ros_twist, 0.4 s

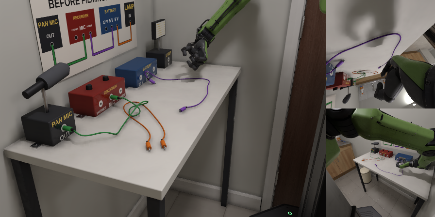R 321 -482 111, 91 37 16, -14 66 -74, 11, tips 17 29 107, 18 65 108, 7 44 74, -10 40 66. Base. Camera 858 570 419, -35 -84 -41, -92 39 -2

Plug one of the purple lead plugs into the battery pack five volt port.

twist: {linear: {x: 0.076, y: 0.006, z: 0.002}, angular: {x: 0.81, y: 0.73, z: -0.35}}
gripper: {position: 0.011}
thumb: {thumb_x: 0.000, thumb_y: 0.000, thumb_z: 0.000}
index: {index_x: 0.000, index_y: 0.000, index_z: 0.000}
middle: {middle_x: 0.000, middle_y: 0.000, middle_z: 0.000}
ring: {ring_x: 0.000, ring_y: 0.000, ring_z: 0.000}
cmd_vel: {linear: {x: 0.000, y: 0.000}, angular: {z: 0.000}}
